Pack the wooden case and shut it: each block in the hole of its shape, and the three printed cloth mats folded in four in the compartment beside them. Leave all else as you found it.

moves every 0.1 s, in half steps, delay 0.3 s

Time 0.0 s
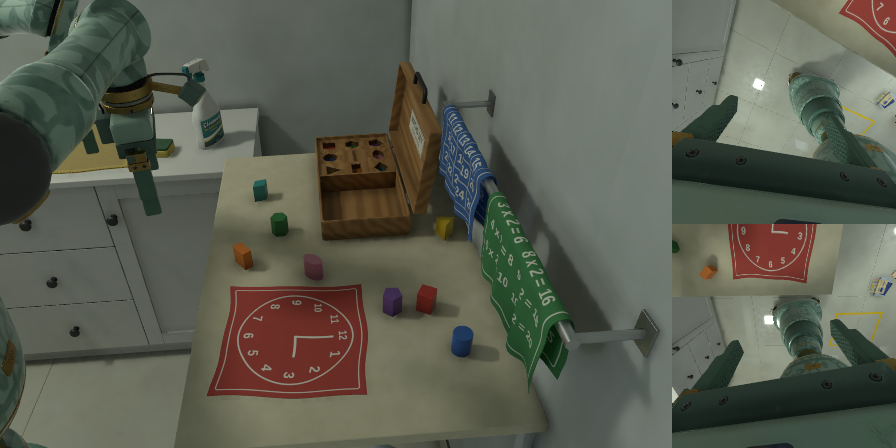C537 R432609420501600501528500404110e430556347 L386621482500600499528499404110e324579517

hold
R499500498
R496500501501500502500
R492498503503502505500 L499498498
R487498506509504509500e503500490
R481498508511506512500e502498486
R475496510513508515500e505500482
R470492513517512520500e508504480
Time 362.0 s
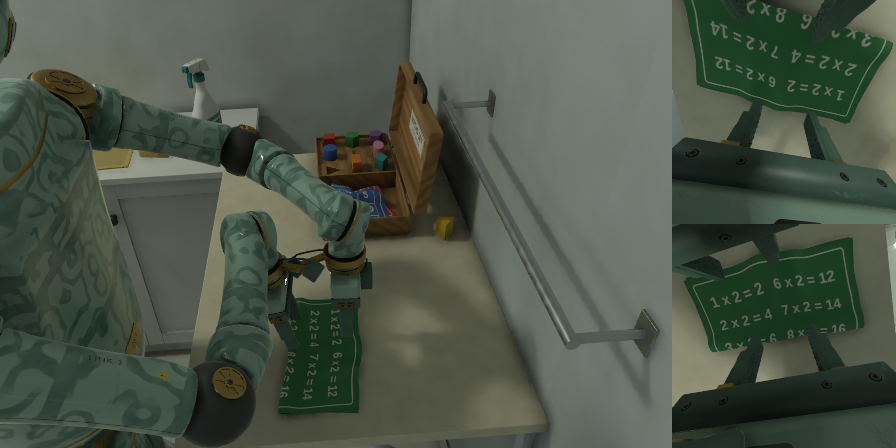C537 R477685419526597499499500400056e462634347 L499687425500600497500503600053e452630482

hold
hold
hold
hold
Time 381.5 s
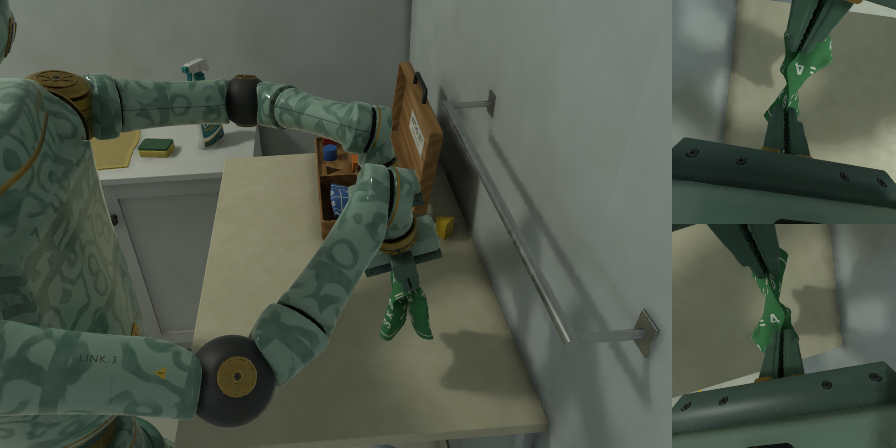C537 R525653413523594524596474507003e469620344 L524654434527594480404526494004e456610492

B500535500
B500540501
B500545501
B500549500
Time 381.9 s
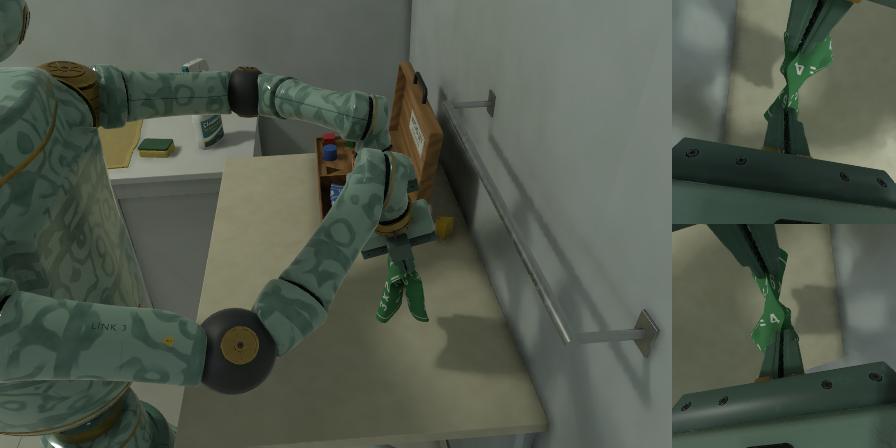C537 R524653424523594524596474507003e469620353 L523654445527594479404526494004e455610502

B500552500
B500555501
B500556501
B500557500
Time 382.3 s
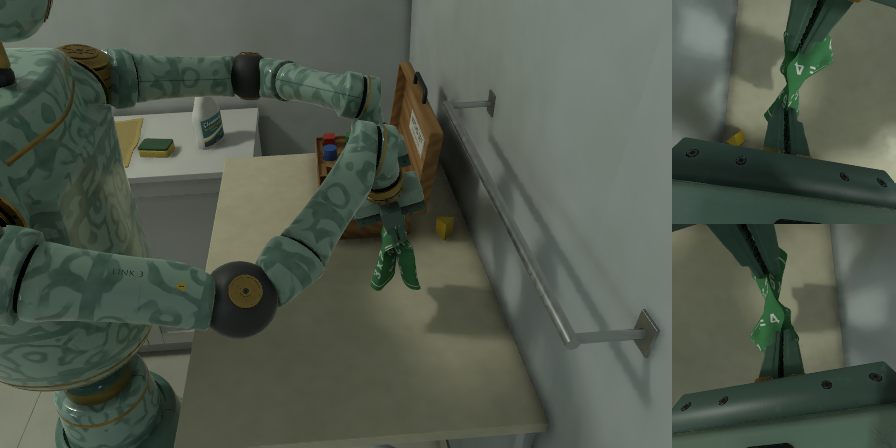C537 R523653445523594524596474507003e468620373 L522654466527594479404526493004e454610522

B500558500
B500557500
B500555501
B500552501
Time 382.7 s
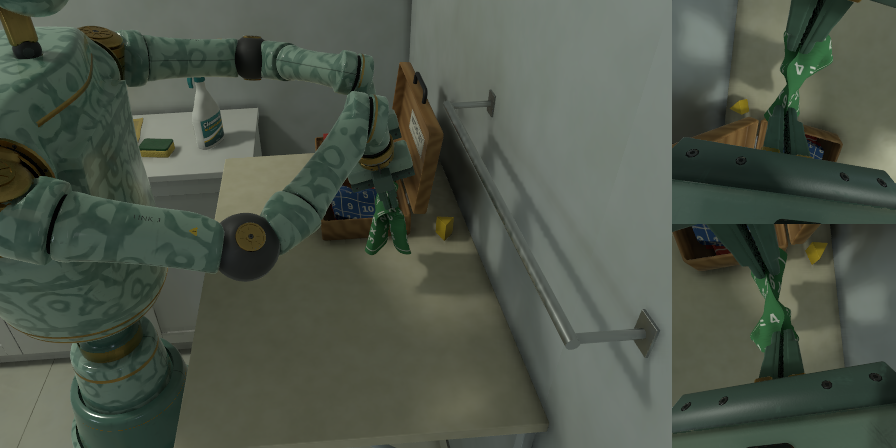C537 R521653470523594524596474507003e466620398 L520654491527594479404526493004e452610547

B500549500
B500545500
B500541501
B500535501
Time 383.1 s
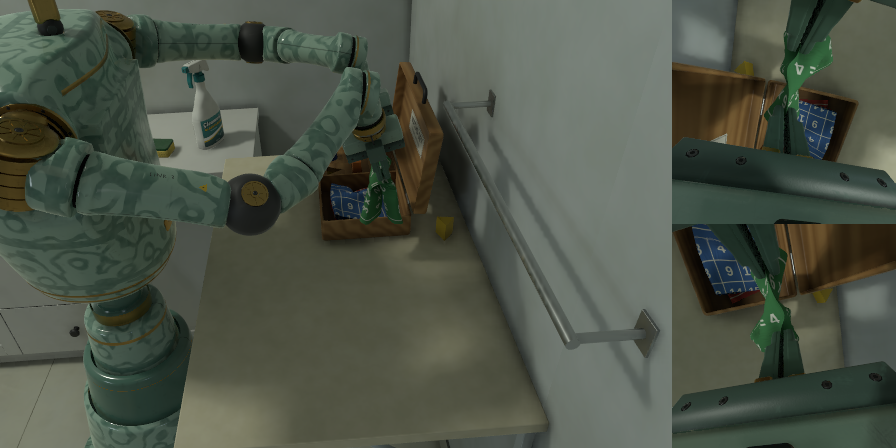C537 R520653494523594524596474507003e465620422 L518654515527594479404526493004e450610571

B500529500
B500524500
B500518500
L499498498 B500510500
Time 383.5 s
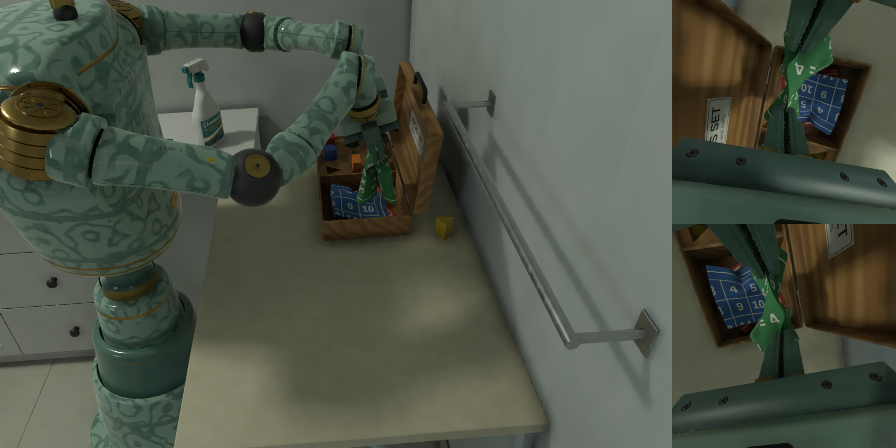C537 R519653512523594524596474508003e463620440 L517654533527594479404526493004e449610589

hold
hold
hold
hold
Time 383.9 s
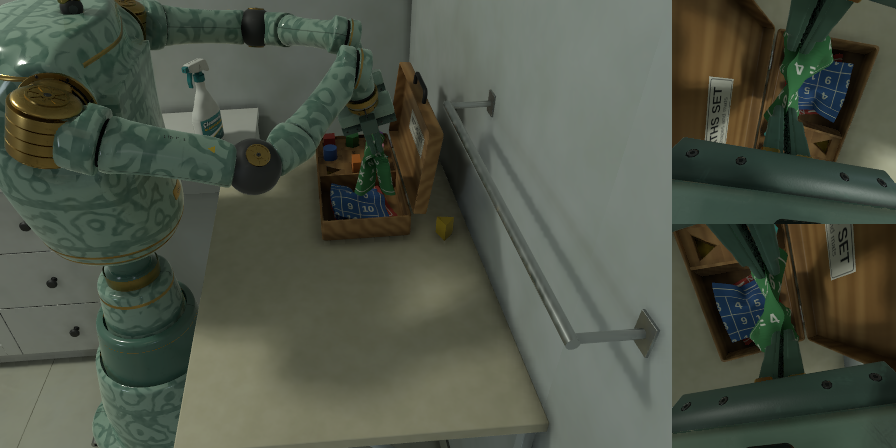C537 R518653519523594524596474508003e463620448 L517654540527594479404526493004e448610597

hold
hold
hold
hold
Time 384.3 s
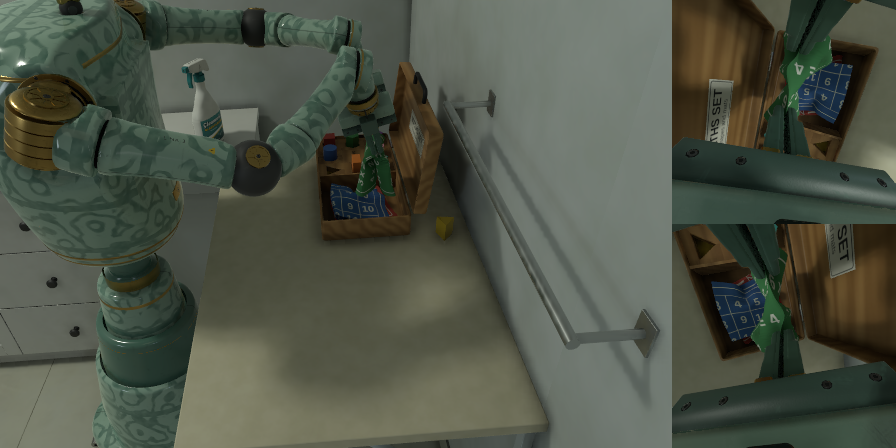C537 R518653518523594524596474508003e463620448 L517654539527594479404526493004e448610597

hold
hold
hold
hold
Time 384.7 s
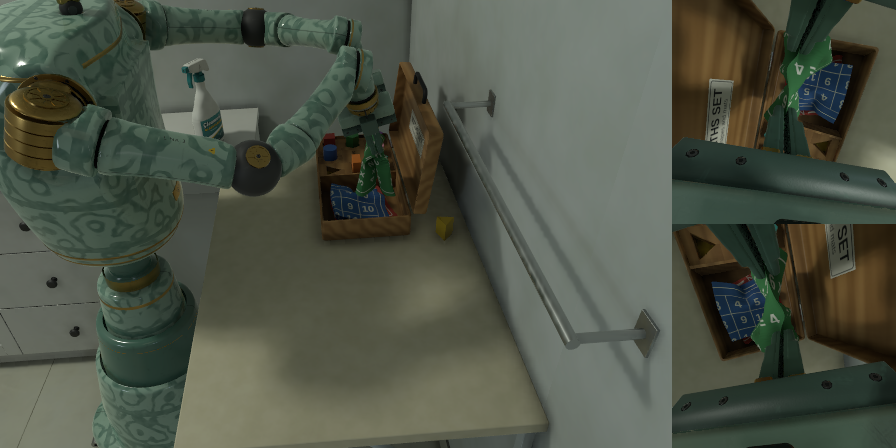C537 R518653518523594524596474508003e463620448 L517654539527594479404526493004e448610597

hold
R503500500500500497500 L503500500500500497500
R506502501501500494500 L506502501499500496500
R510504500500500493500 L510504500500500493500
R516506501500500490500 L516506501502500489500
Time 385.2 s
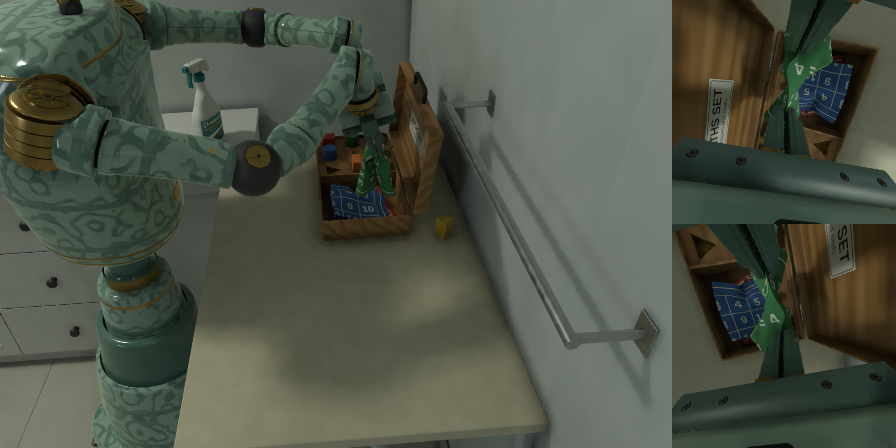C537 R518653518523594524596474508003e463620448 L517654539527594479404526493004e448610597

R520510503502500486500 L521508502501500484500
R524510503501500484500 L524510503501500484500
R523508501501502484500 L524510503500500486500
R521508502501502484500 L521510502500500486500
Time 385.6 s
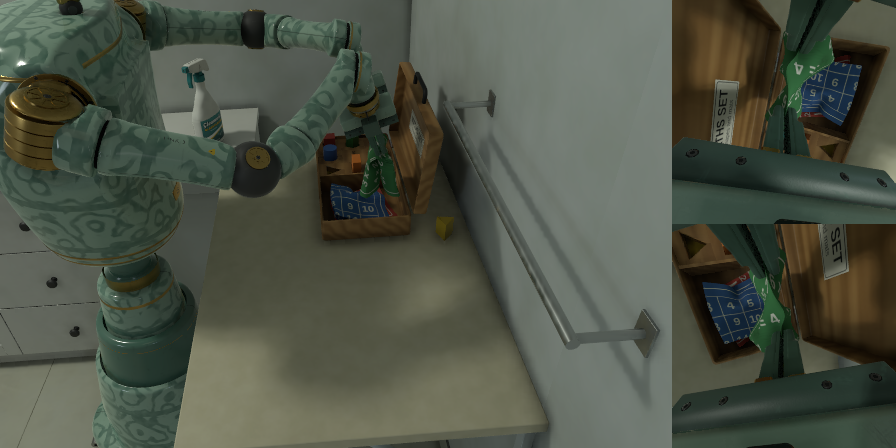C537 R521654518528593525595469507003e463621448 L519655539532593480405531493004e448611597

R521510502501500487500 L521508502501500487500
R520510501500500490500 L520508501500500490500
R517510500500500490500 L517510500500500490500
R516510501500500490500 L514510500500500490500
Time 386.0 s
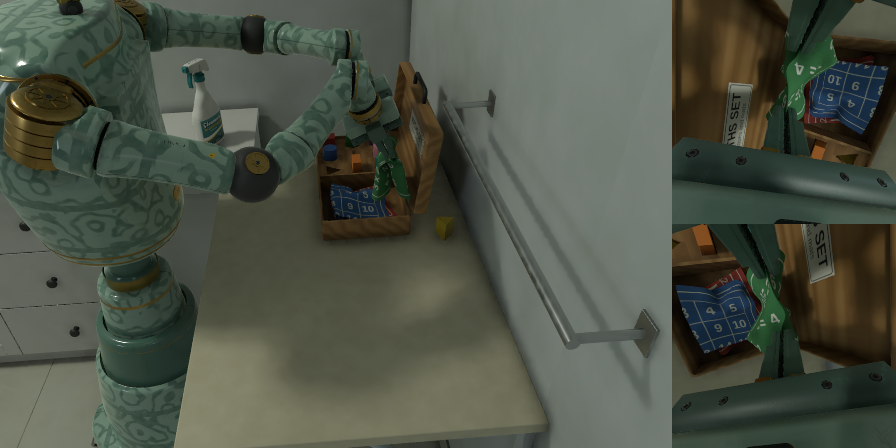C537 R526656519539589525591458506003e462623448 L525657540542589480409541494004e447615597

R510512500501500492500 L510510500500500493500
R506512501501500494500 L506514501499500496500
R500514500 L500516500499500496500
R494516499 L496516498
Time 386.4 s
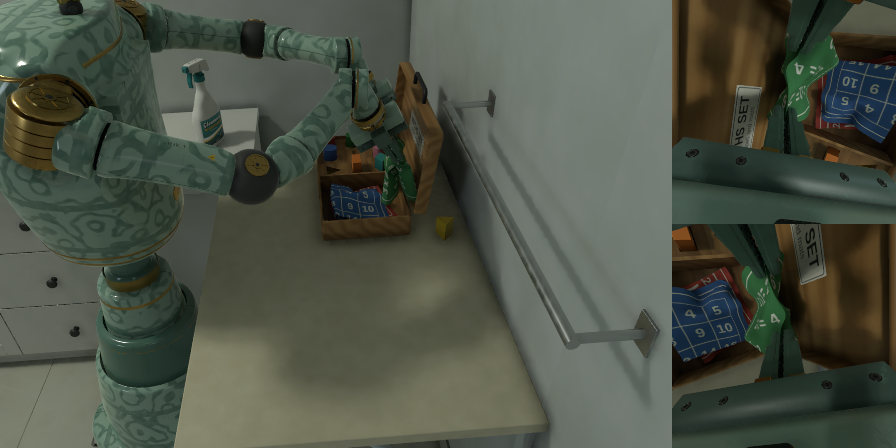C537 R530659519545585526587452506003e461624448 L529660540548585481413548494004e447617596

R492518499500500497500 L493516500500500497500
R492516499 L492516499
R490514500 L490514500
R487512499 L487512499
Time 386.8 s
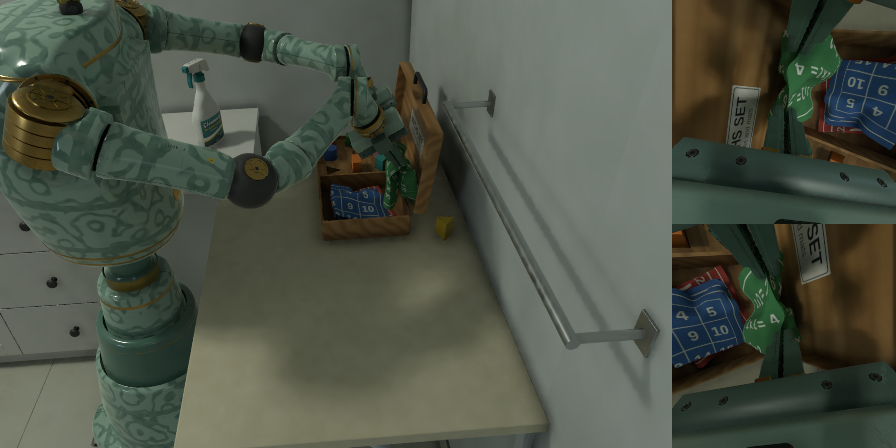C537 R531662519547584526586450506003e461626448 L529663540551584481414551494004e446619596

R484510499500500497500 L483510500500500497500
R482508498 L480508499
R480508499 L480506499
R479508498 L480506499
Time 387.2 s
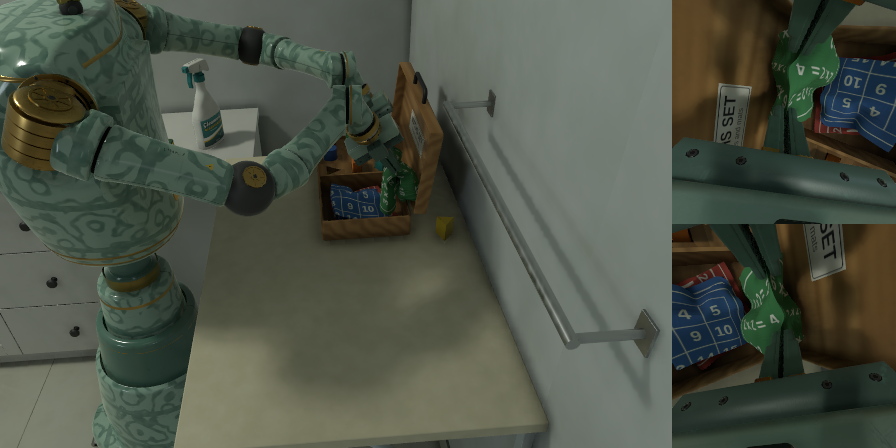C537 R529666519548584526586449506003e459629446 L527666540551584481414551494004e445621597

R479506498499500498500 L480508499500500497500
R479506498 L479508498
R478506501500500497500 L479506498
R480506499 L480506499
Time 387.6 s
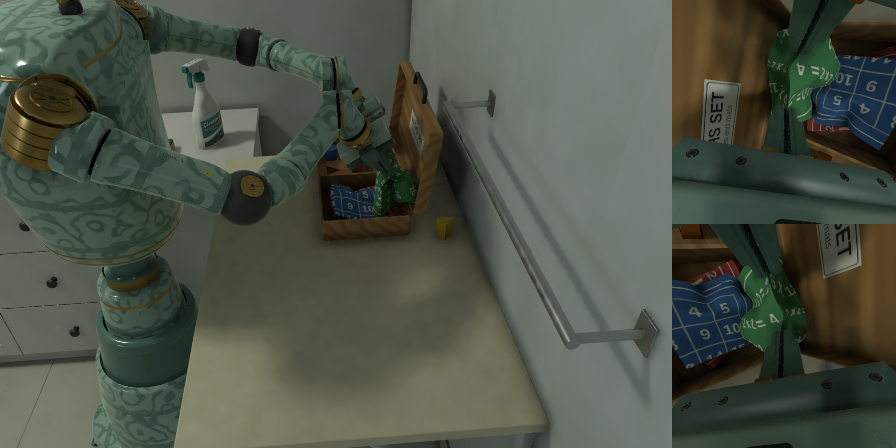C537 R525668519549583526585448506003e458632444 L523668540552583481415552494004e442623600

R482506498 L483506500
R484506499 L484504499499500498500
R490504500 L489502498
R493500500 L493500500
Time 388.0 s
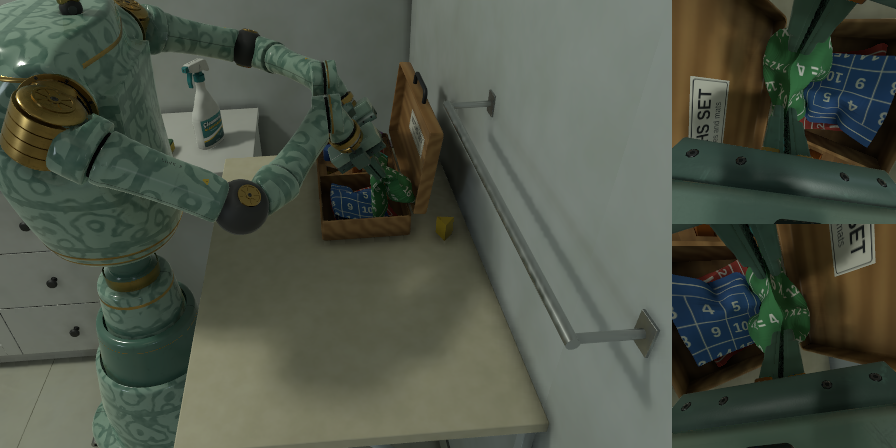C537 R520669518551582526584446506003e457634441 L519670540554582481416554495004e440624602

L496500501
R497500500
L500500500502500499500
hold
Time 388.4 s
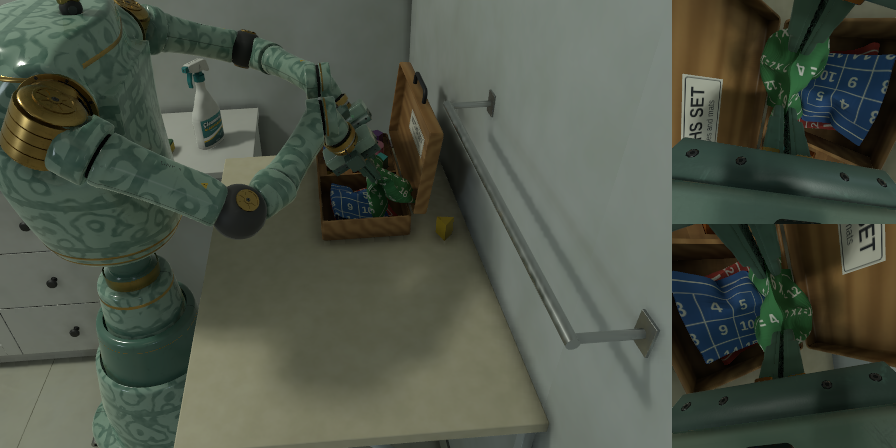C537 R518670518551582526584446506003e456636440 L516671539554582481416554494004e439625604

hold
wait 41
R497500500 L494500499
R494502499500500497500 L492502499
R489504498 L490502500
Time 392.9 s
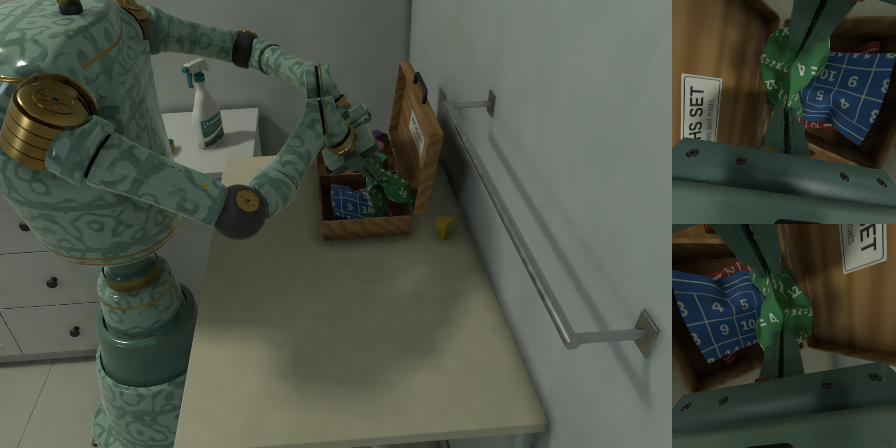C537 R518670518551582526584446506003e456636440 L516671539554582481416555495004e439625603

R484504499 L484504499499500498500
R480506499 L480506499
R477506499500500497500 L479508498500500497500
R477506499 L479508498
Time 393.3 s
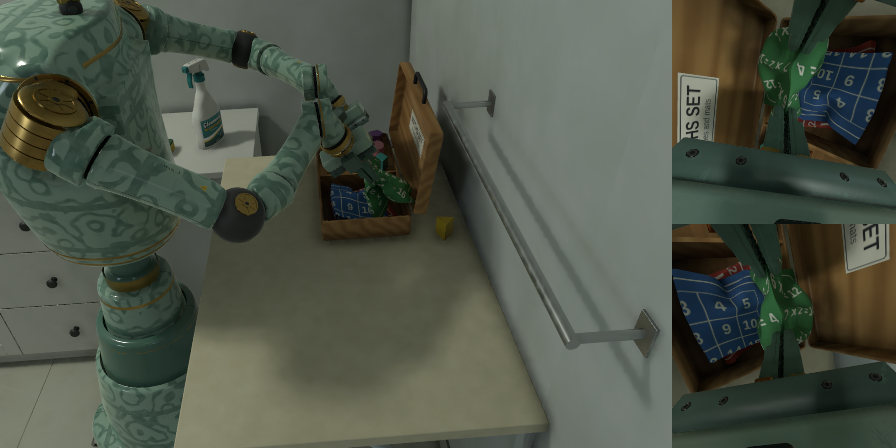C537 R516671518552581526583445506003e455637439 L515672539555582481416555495004e438626604

R477508499499500498500 L477508499500500497500
R479510498499500498500 L478508501
R479510498500500497500 L479508498
R479510498500500497500 L479510498500500497500
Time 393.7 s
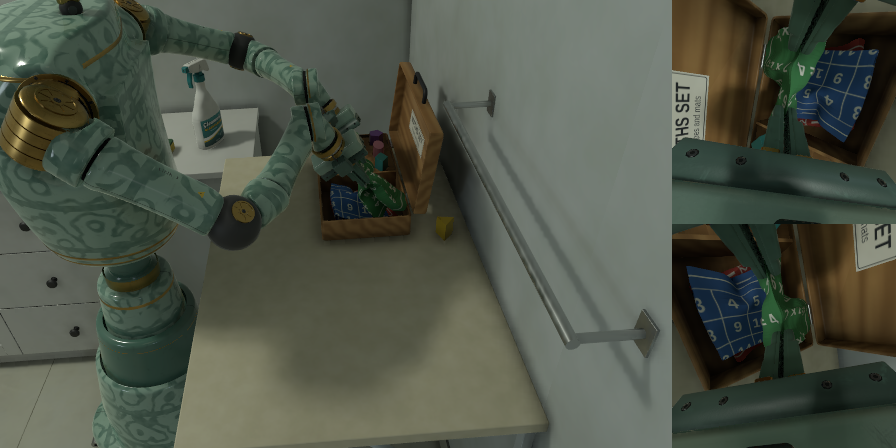C537 R511673518553581526583444506003e454639438 L510673539556581481417556495004e436627606

R480512499 L479512498
R480512499500500497500 L480512499500500497500
R480514499 L483514500
R482514498500500497500 L482514498499500498500
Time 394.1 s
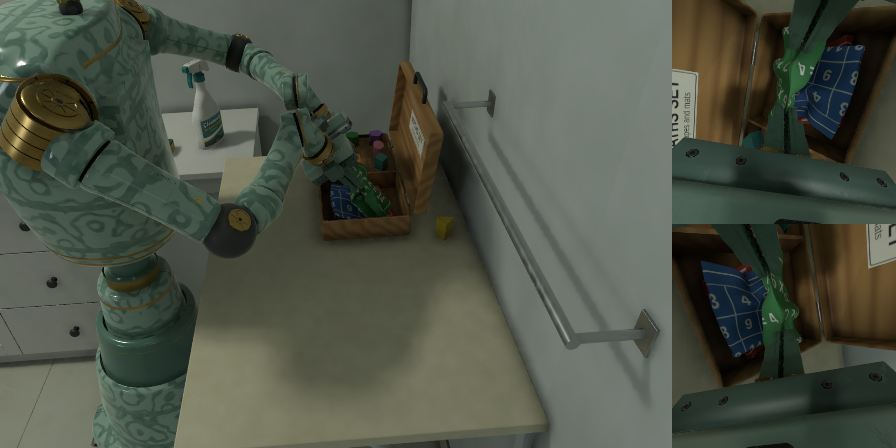C537 R507675517554580526582442506003e451642436 L505676539558580481418558495004e433629607

R483514497 L482514498500500497500
R483514500499500498500 L482514498500500497500
R483514500499500498500 L484514499
R484514499500500497500 L486516500500500497500
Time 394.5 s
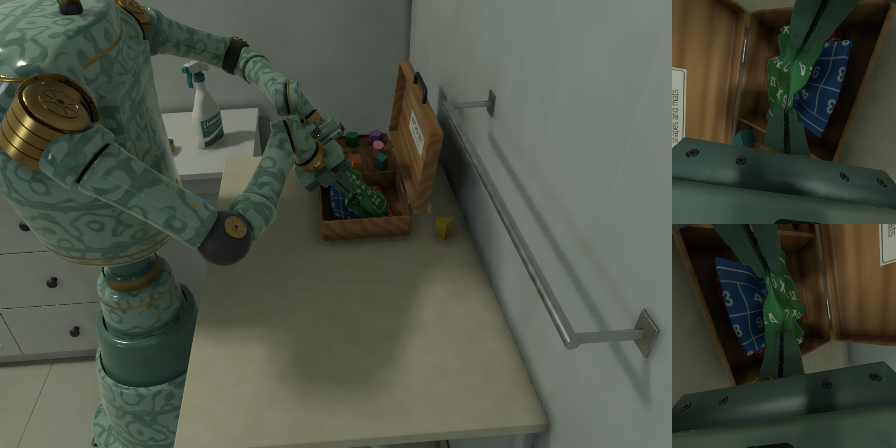C537 R503678517556578527580441505003e449645434 L501679538559579481419559495004e431631609

R486516498500500497495 L487516499
R487516499 L487516499
R488514501 L489514498499500498500
R490514500 L490512500
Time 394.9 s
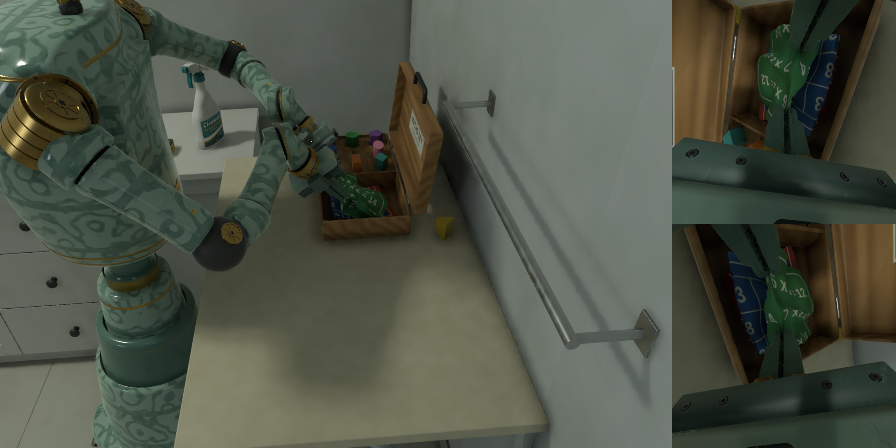C537 R500682517557578527580440505002e447647433 L498682538560578482420560495004e428634609

R492512499500500497500 L493512500
R494508499 L494508499502500499500
R497504500 L497504500
L497502500
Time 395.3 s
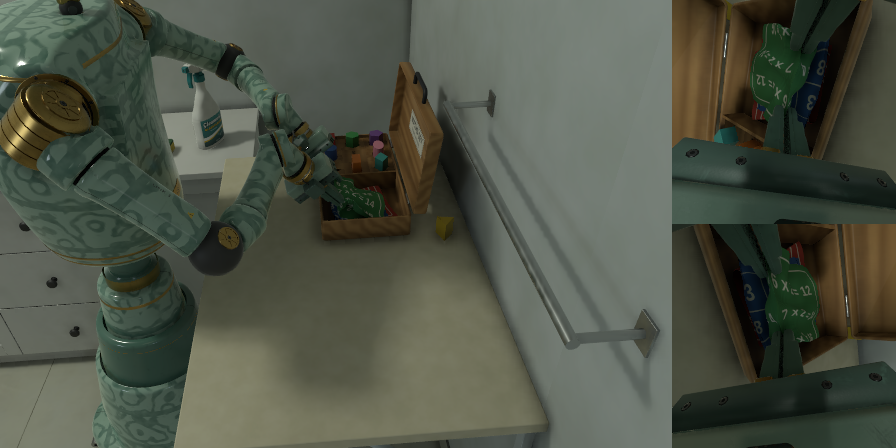C537 R497685517558577527579439505002e445649433 L496686538561577481421561495004e426635609

hold
hold
L500498500
hold
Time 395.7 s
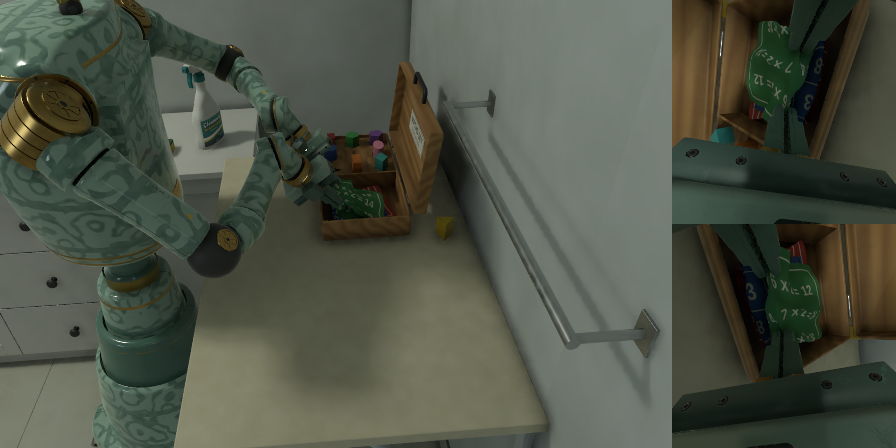C537 R497686517558577527579438505002e444650433 L495687538561577482421561495004e426636609

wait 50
R500500500500500500510 L500498500500500500504
R500498500500500500506
hold
R497498500
R497500500500500500506 L497498500499500498507
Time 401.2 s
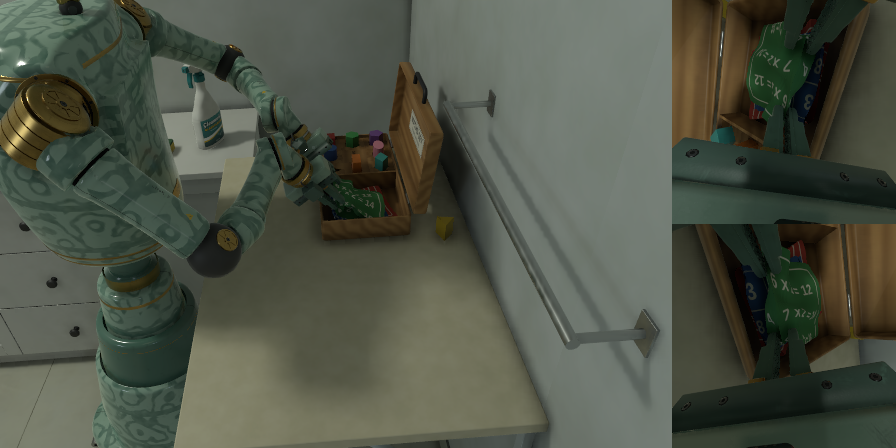C537 R497686517558577527579438505012e445649433 L496687538561577482421561495006e426636609

hold
R500498500500500500505 L500498500500500500505
R500496500 L500498500
R497494500500500500503 L497496500
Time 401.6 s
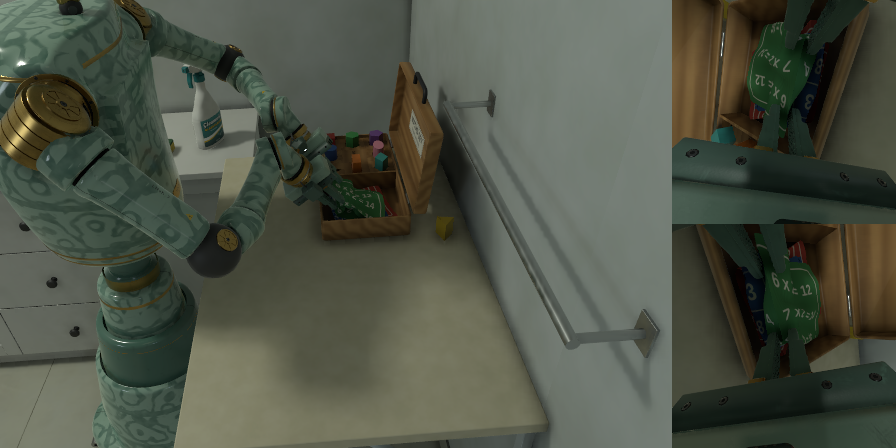C537 R497686517558577527579438505012e444650432 L495687538562577481422562495013e426636609

R494492499 L494492502
R492488496 L492488503
R489484495 L490484502
R488482494 L487480502500500500503
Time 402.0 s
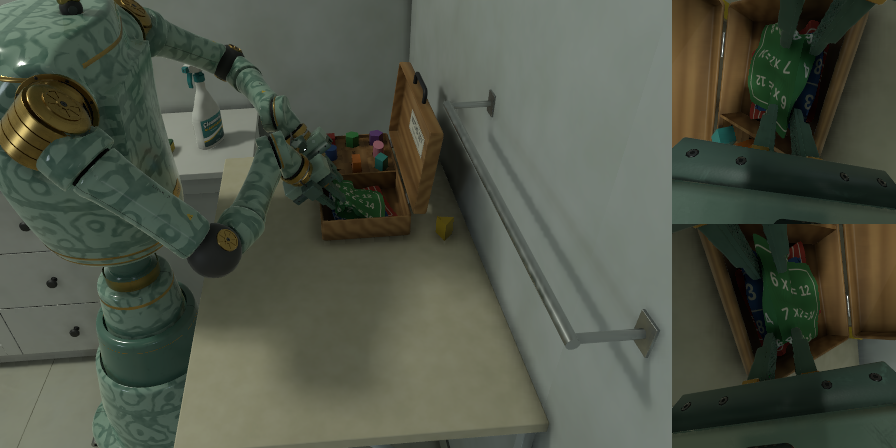C537 R497685517558577527579438505020e445649432 L495686538561577482421562495018e425636610

R487480492 L486478505
R487478492498500501503e504494492 L486478508501500502503
R488474489498502501500 L485476510501498502500
R487472485498504504500 L486472515502496503503
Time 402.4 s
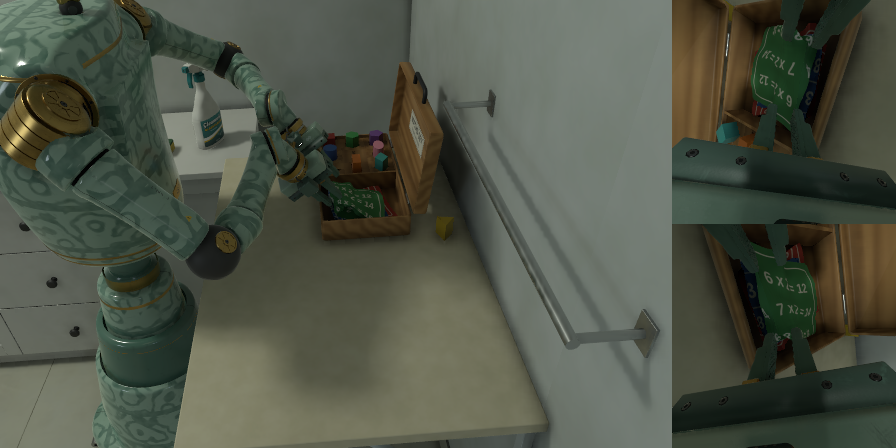C537 R494682516558577527579438505020e444650431 L493682539561577482421562495021e425635611

R487468478496506505500 L485468520505494507500
R488464472495508506504 L483464524505492507500
R489462471493508507500 L484464529506492508500
R491462470493510507500 L485464530506492508505
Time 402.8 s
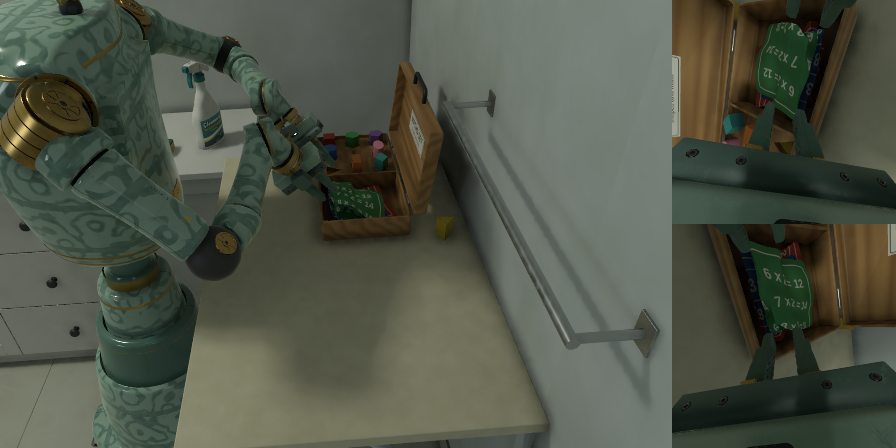C537 R492676513557578525580440505023e445649430 L490677541560578484420560494025e424632614

R490466472493510507500 L487466526506492508500
R490470475493508507503 L489470522505492507500
R493476480 L492478516503494505500
R496486488497504502500 L494484509502496503500
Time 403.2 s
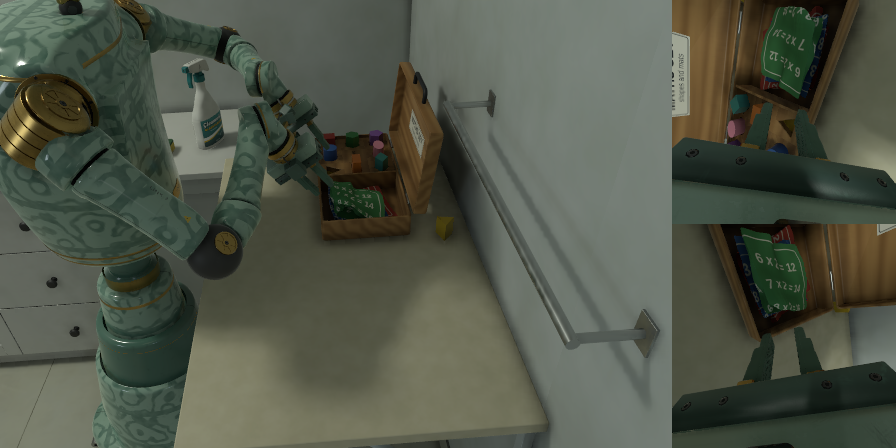C537 R489668506554582517583444502027e446648429 L486669548556582491417556491030e424627617

R498492494 L496492505
hold
R498500501 L500498500501500502500
L500498500
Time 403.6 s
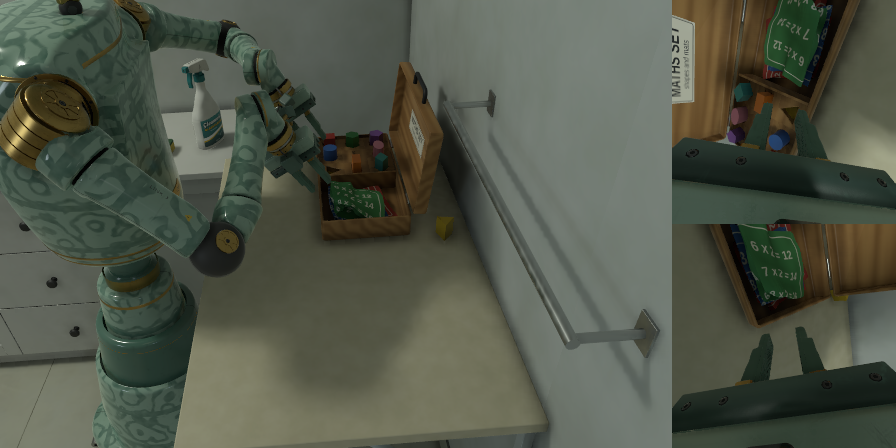C537 R488664502553584513585447500030e447647430 L485664551554584495416553489030e425623619

hold
hold
R501502502501500504500 L502502496497500502500
R505504504503498508500 L506506491496502505500
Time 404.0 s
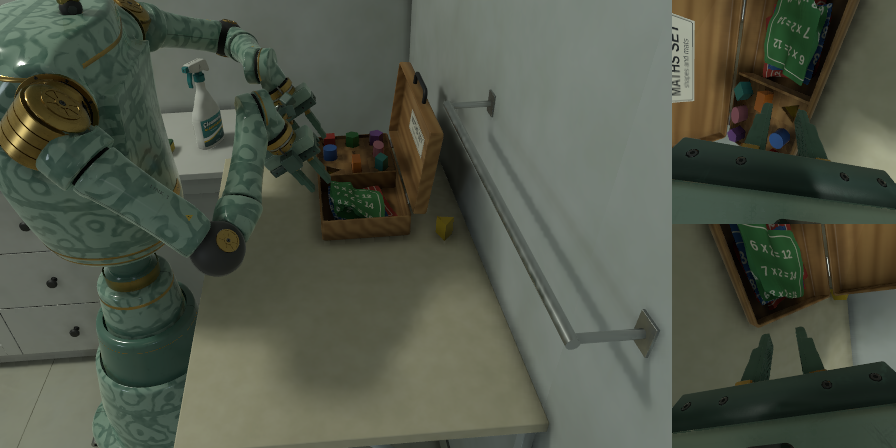C537 R488663502553584512585447500030e447647430 L485664551553584495416553489030e425623618

R511508509504496512500 L511510485494504512500
R516514513505496518500 L518514477493504517500
R520520518507494524500 L524518471490506524500
R524522520510494528500 L526522467488506528500
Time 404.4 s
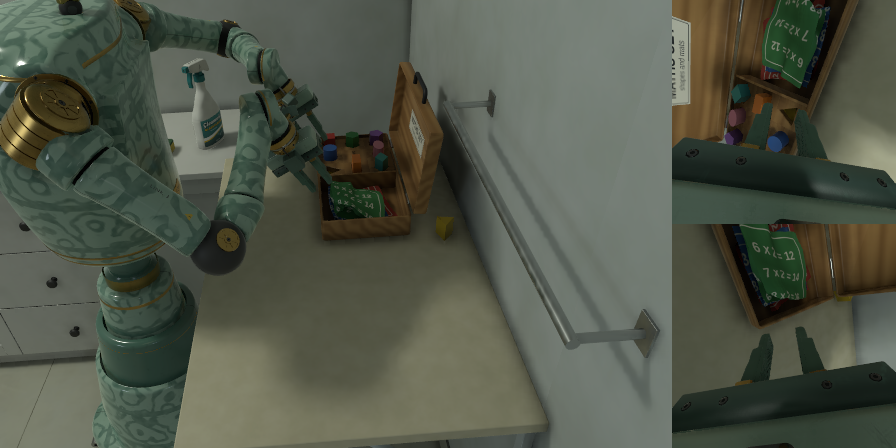C537 R489664503549586514587451501030e447646430 L486665550551586493414550489030e426623618

R527522520511494529500 L526522464488506528500
R525522522511494529500 L526522464488508528500
R524522520510494528500 L527520466487508526500
R523522518508494526500 L526520467488506525500
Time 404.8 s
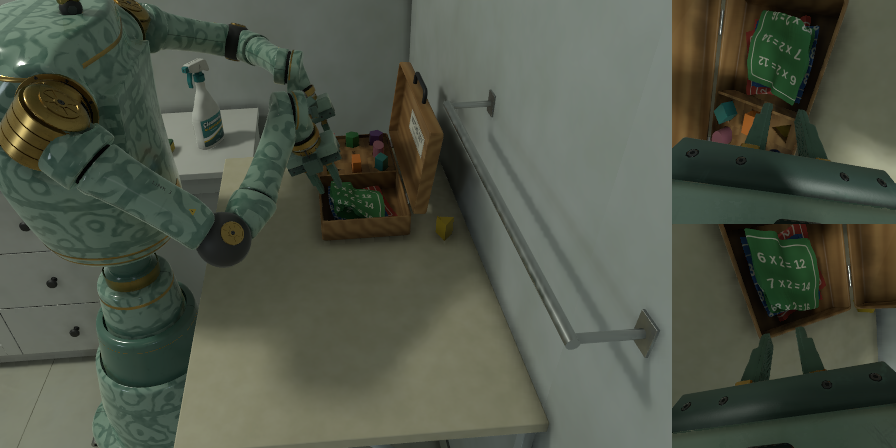C537 R494669507531593521595468502030e449644433 L491670543533593484406531489030e432624612

R520522518508494521500 L522522472491504521500
R516524516506496515500 L520524476493504515500
R514526512503498508500 L515526482496502508500
R511528512 L511528488
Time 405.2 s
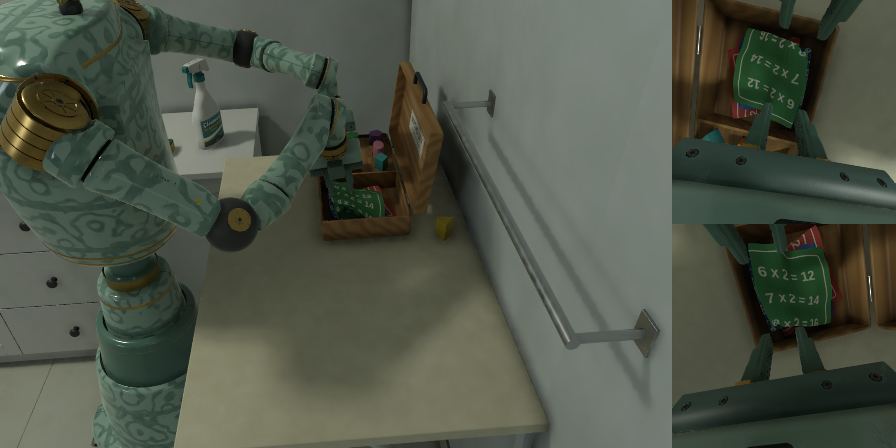C537 R499674512509596528599489505030e452641439 L497675536513596474401511492030e439625603

R509526509500500500500 L509528491
R505524507 L505524494
R502522503 L502520496
R500518500 L500518497
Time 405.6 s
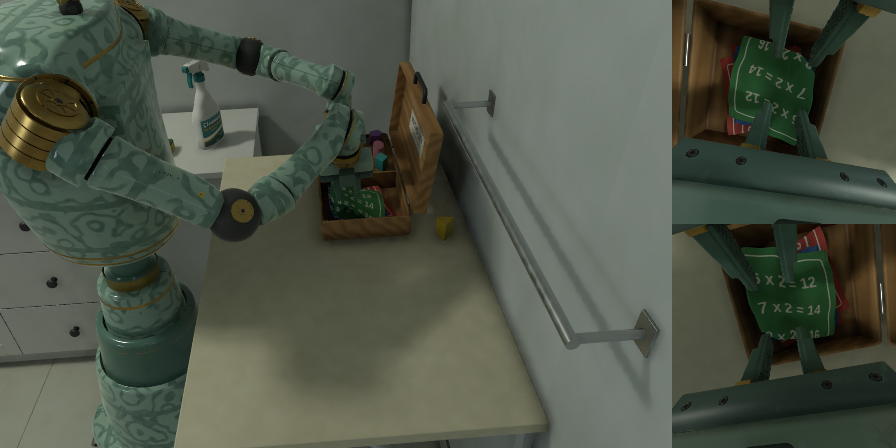C537 R502681515503595530600495507030e452640445 L501681533507596471400505493030e443627596

R500518500 L500518500
R498518501 L500518500
R498516501 L500516500
R499516498 L500516500
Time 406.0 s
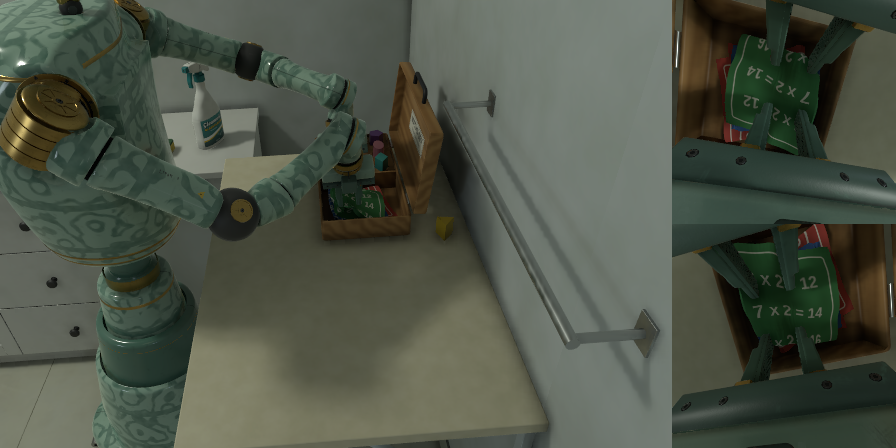C537 R503685515503595530600495507030e452641447 L501686532507596472400505493030e443630594

R499516498 L497516500
R498516501 L497516500
R498514501 L500516500
R500514500 L500514500
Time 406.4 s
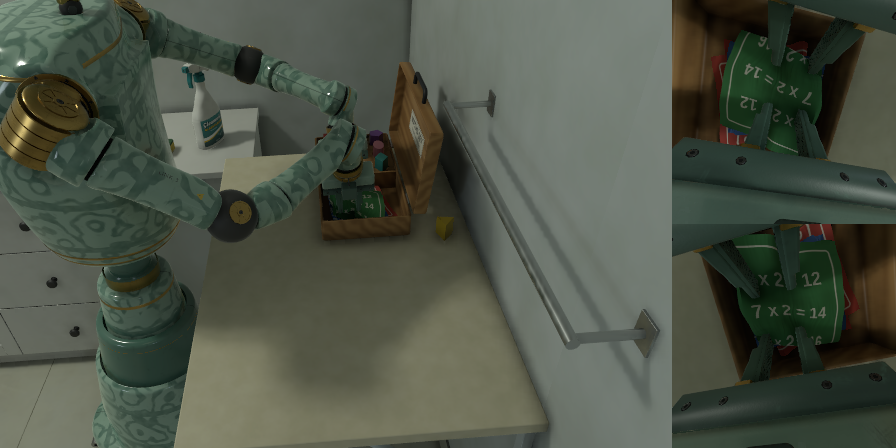C537 R503689515503596530600495507030e451643447 L501690532507596472400505493030e442632593

R500512500 L500510500
R499508498 L500506500
R499498498 L498500501
R500490497 L498492501
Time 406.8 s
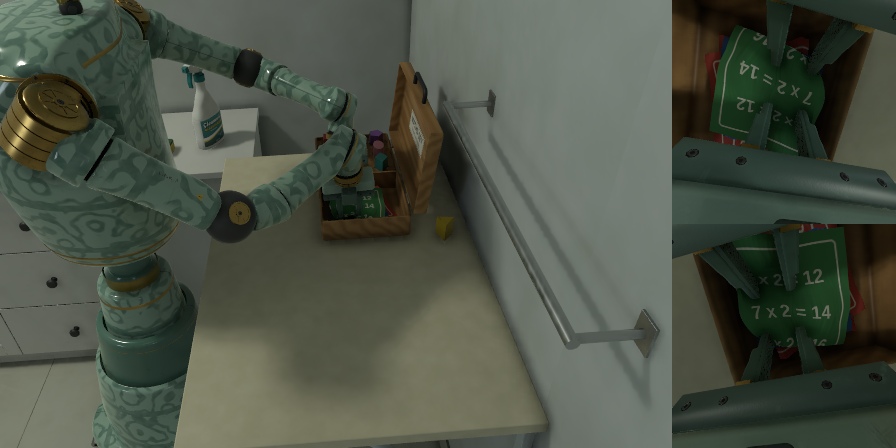C537 R503693516503596530600495507030e450643448 L501693532507596472400505493030e441633592

R500482497 L500482503
R499476496 L499474506
R500470493 L499468508
R499466491 L499466508
